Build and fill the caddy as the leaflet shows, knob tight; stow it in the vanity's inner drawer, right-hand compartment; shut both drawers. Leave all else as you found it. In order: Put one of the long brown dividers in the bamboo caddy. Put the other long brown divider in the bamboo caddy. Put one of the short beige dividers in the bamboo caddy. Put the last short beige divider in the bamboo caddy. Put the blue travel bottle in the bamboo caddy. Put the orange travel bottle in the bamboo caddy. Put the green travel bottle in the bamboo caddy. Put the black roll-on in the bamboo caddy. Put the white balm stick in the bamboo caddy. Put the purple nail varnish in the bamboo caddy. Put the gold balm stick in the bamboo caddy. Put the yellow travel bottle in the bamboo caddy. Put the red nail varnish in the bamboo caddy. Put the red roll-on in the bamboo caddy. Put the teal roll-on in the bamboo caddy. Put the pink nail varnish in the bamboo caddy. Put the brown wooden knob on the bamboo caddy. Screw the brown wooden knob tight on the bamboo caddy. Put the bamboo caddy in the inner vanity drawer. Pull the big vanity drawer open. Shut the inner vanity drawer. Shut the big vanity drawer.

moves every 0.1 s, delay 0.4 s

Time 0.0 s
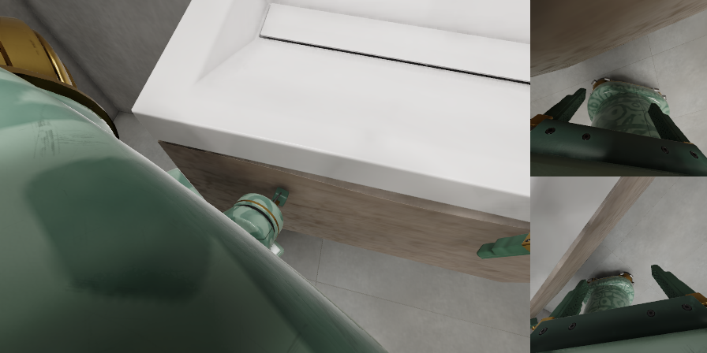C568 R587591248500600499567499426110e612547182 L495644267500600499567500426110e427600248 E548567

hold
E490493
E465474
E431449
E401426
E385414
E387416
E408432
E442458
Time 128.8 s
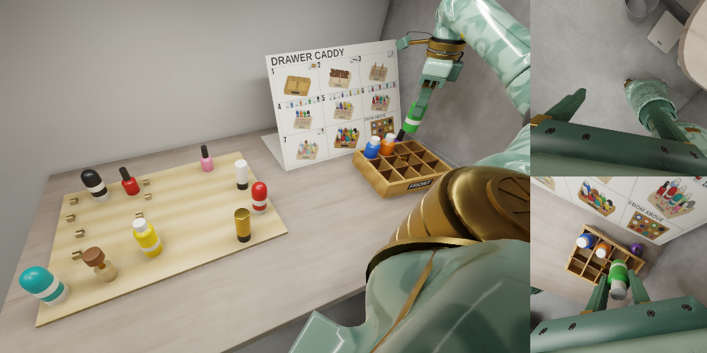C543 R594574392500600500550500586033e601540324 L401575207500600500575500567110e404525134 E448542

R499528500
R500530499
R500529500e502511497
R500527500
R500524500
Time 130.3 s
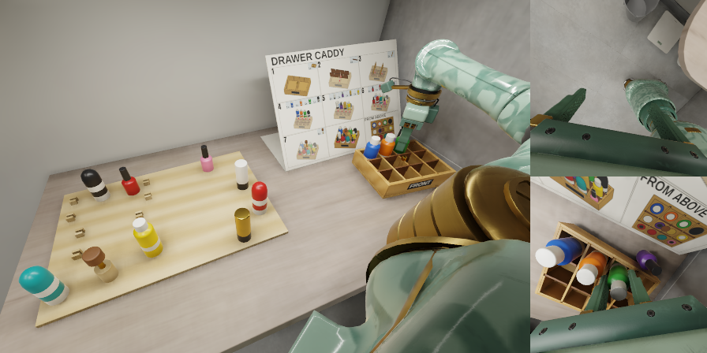C543 R594599393501600500550499586033e603547321 L401575207500600500575500567110e404525135 E448542

R500483500
R499471500
R497458499e497493505
R486460497500501500518
R466476493501502502500
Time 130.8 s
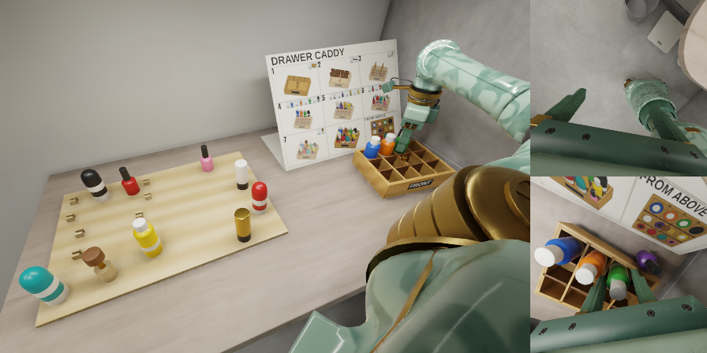C543 R594599393500600500550500586043e603547321 L401574207500600500575500567110e404525134 E448542

R451490491502502503500
R446496490502502503500
R445499489502502503500
R444500489502502504500e496501505
R444500489502502505500e493502509
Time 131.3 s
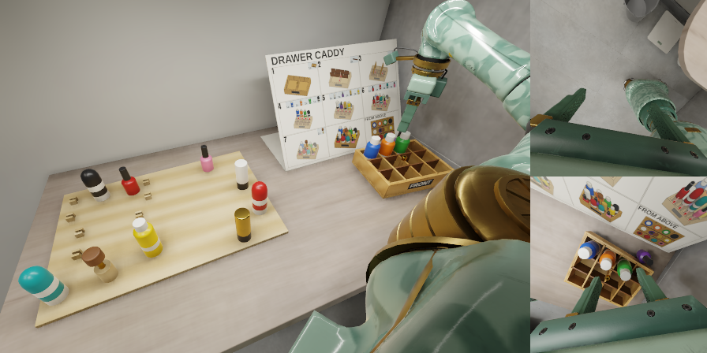C543 R586582391498600502552500586061e603543322 L401574207500600500575500567110e404525134 E448542

R444500489502502504500e491500511
R444500489503502504500e488498514
R443500489503502504500
R444500489502502504500
R445500489502502504500
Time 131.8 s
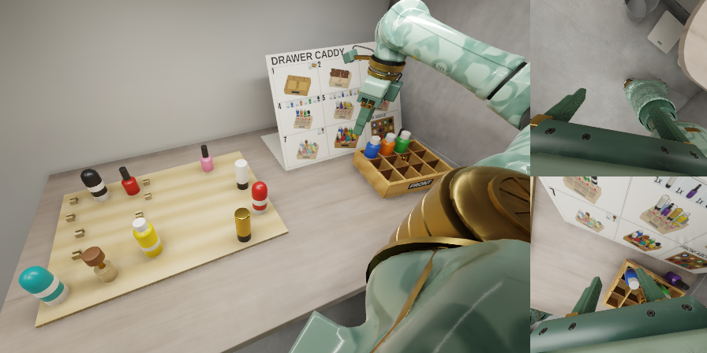C543 R557581386493600507555498584061e601542324 L401574207500600500575500567110e404525134 E448542

R444500489503501505500
R444500489503501504500
R444499489502502504500
R444499489502502504500
R445499489503502504500
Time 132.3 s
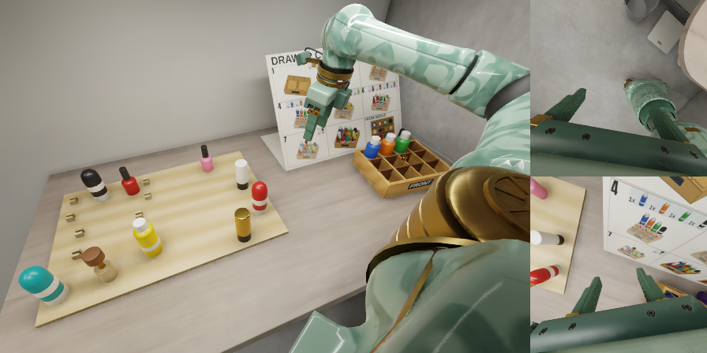C543 R527581380487598512558498581061e592540333 L401574207500600500575500567110e404525134 E448542

R445499490503502504500e465495518
R444499490503502505500
R445499490503502504500
R446500489503502504500
R445499490503502504500
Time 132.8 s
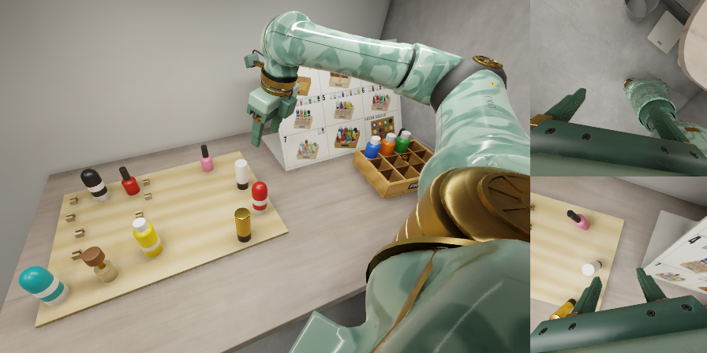C543 R497581374482597517561498579061e575539345 L401574207500600500575500567110e404525134 E448542

R444499489503502504500
R445500489503502504500
R445499490503502504500
R445499490504502504500
R445499490504502504500e452497493
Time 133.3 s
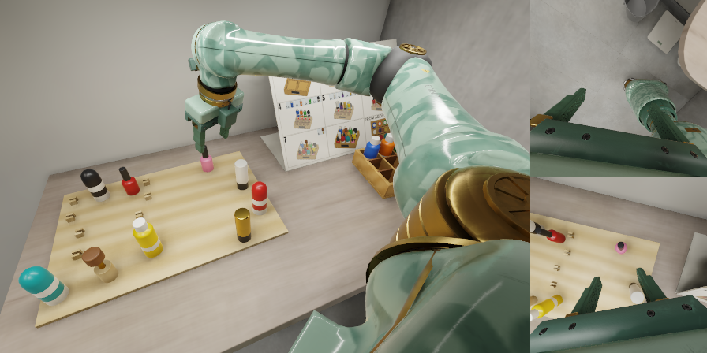C543 R466580369476594522564498576061e551537352 L401575207500600500575500567110e404525135 E448542

R445499490503502504500e452497489
R445498490503501505500
R445499490503502505500
R446499490504502504500
R448499490504502504500
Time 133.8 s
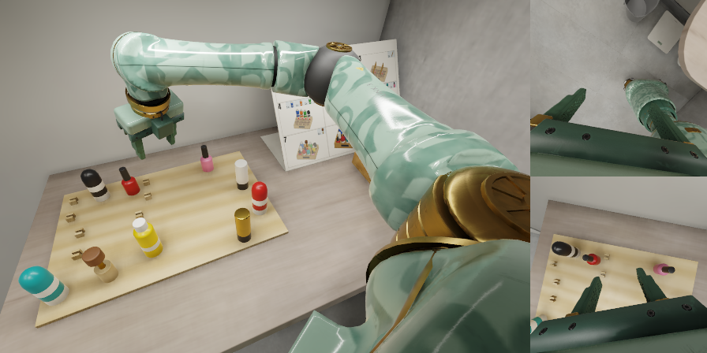C543 R436581363471592528568498574061e524536351 L401574207500600500575500567110e404525135 E448542

R459503492
R475509496502500502500
R488510499501500502500
hold
R500501501501500501500
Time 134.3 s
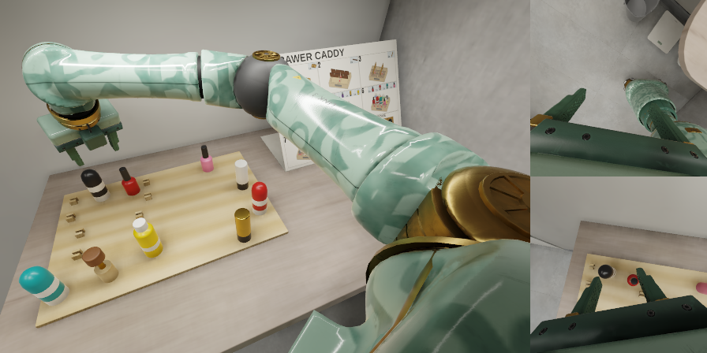C543 R407581357467588534570499571061e498537340 L401575207500600500575500567110e404525135 E448542

hold
hold
R501508499
R501517498
R501525499
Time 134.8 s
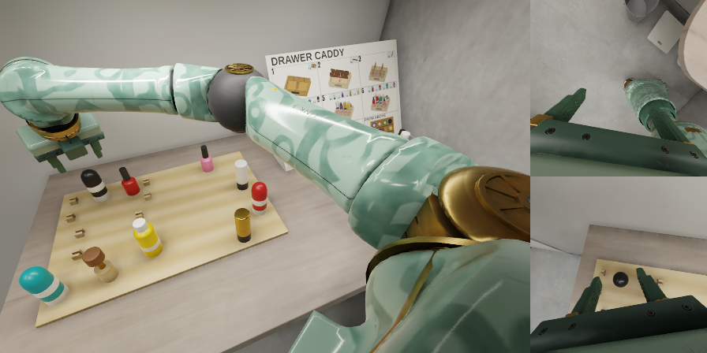C543 R399584356465587535571500571061e491539336 L401575207500600500575500567110e404525135 E448542

R500527499
R500523500
R501517500
R501509499
hold
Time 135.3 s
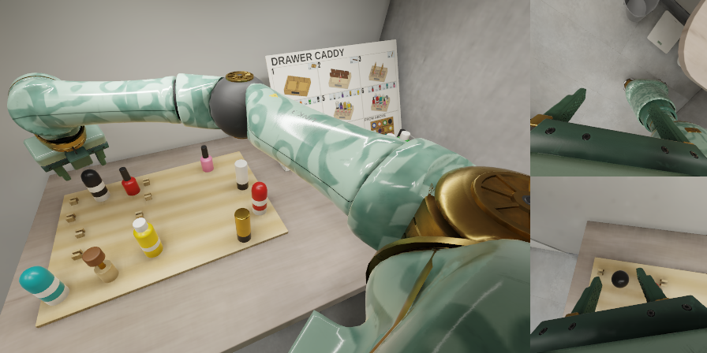C543 R400591356465587535571500571061e491543336 L401575207500600500575500567110e404525135 E448542

hold
R500499500500500500460
R500499500500500500460
R500499500500500500460
R501499500500500500490
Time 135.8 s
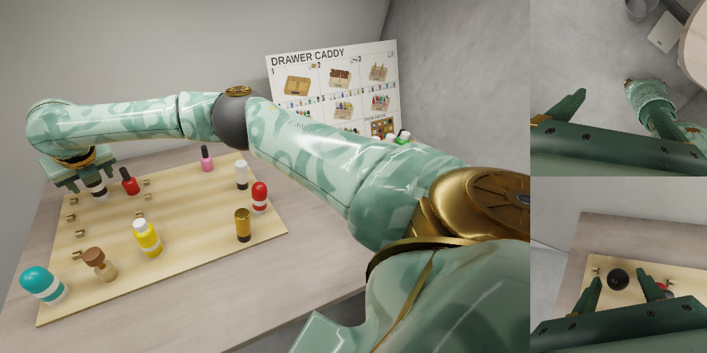C543 R400599356465587536570500571061e491547336 L401575207500600500575500567110e404525135 E448542

R501497500500500500490
R501489499500500500490
R500477499e499486501
R500463500e500478501
R503453501500501500500
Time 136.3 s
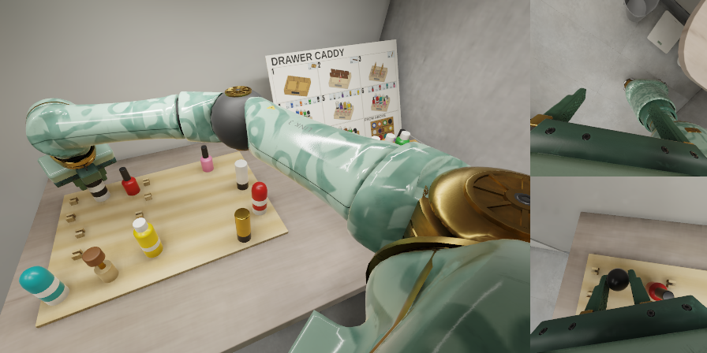C543 R400599356465587535571500571033e491547335 L401575207500600500575500567110e404525135 E448542

R514452503500504500500
R527459505500507500500
R541475509500510500500
R552491511500513500500
R557499513500515499500
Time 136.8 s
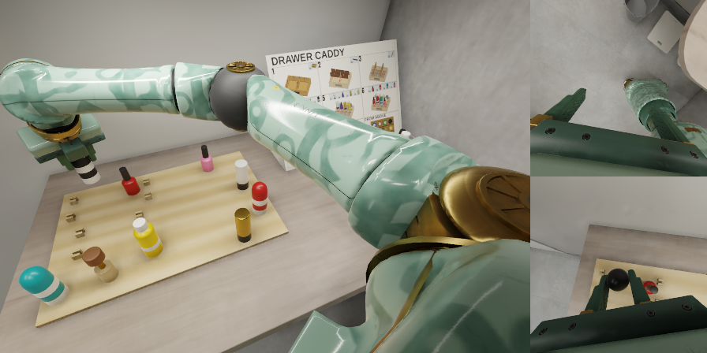C543 R401581356465587536571500570033e492539336 L401575207500600500575500567110e404525135 E448542

R557500512499515499500
R557500512499515499500
R557500512500515499500
R557500512500515499500
R557501511500515499500
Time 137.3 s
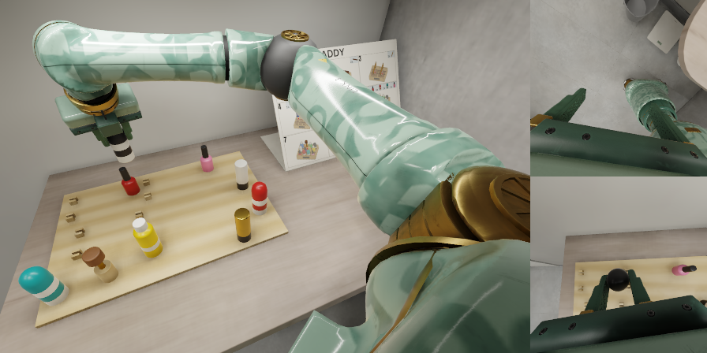C543 R425573361473586543585500553033e509531346 L401575207500600500575500567110e404525134 E448542

R558501511500515499500
R557500511499515499500
R558500511499515500500
R557500511500515500500
R558500511500515499500
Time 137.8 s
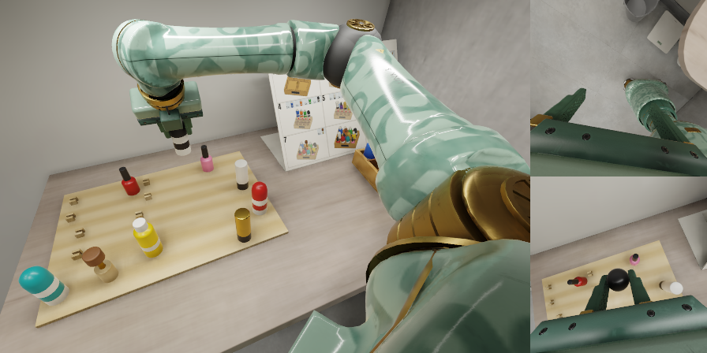C543 R456573367485586549596500528033e533529352 L401575207500600500575500567110e404525134 E448542

R558500511500515499500
R558500511500515499500
R557500511500515499500
R557500511500515499500
R557501511500515499500
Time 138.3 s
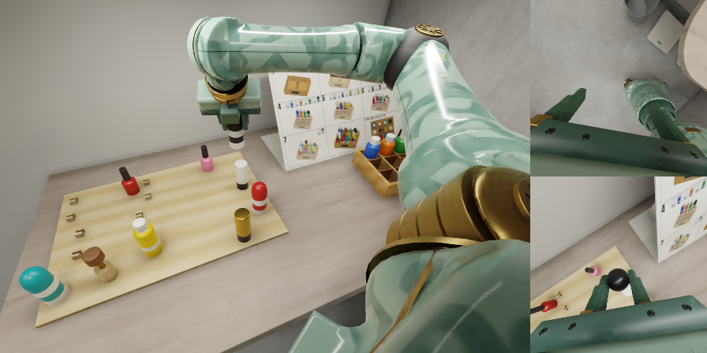C543 R486572374499586550600501502033e557530351 L401575207500600500575500567110e404525134 E448542

R557500510500515500500
R557499510500515500500
R557500510500515499500
R557500510500515499500e526516477
R557500510500515500500e523517478
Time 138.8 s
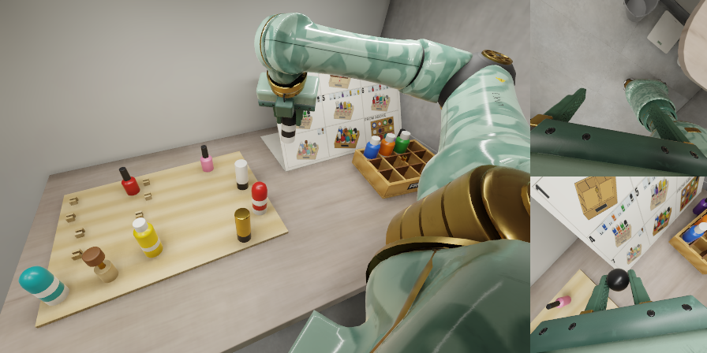C543 R517573380512587549597500475033e578537343 L401575207500600500575500567110e404525134 E448542

R557500510500515500500e520516479
R558500510500515499500e520510479
R557500509500515499500e518504480
R557500509500515499500e514506482
R557499509500515499500e513503484
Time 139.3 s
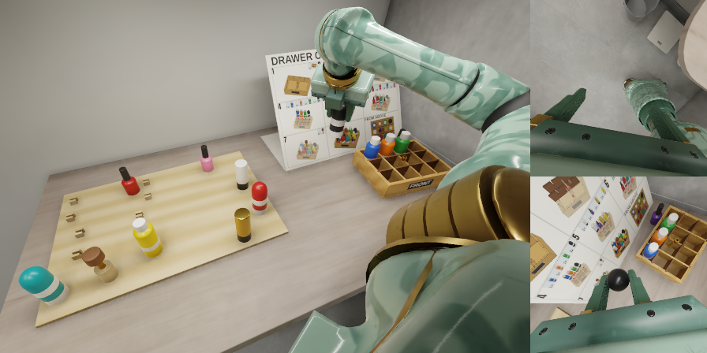C543 R547572385524587543586501450033e594545331 L401575207500600500575500567110e404525134 E448542

R557500509500515499500
R557499509501514499500
R555499509501514499500
R551499508501513499500e501504497
R540500506500511499500e499505500
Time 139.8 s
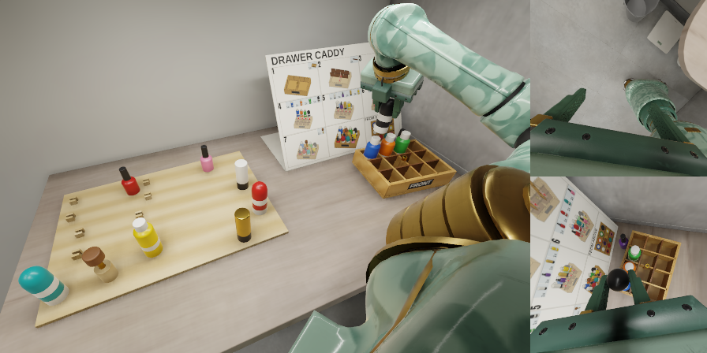C543 R578572390535587534570500428033e603549321 L401574207500600500575500567110e404525134 E448542

R528500504500507500500
R514499502501504499500
hold
R501499500500500500500
hold
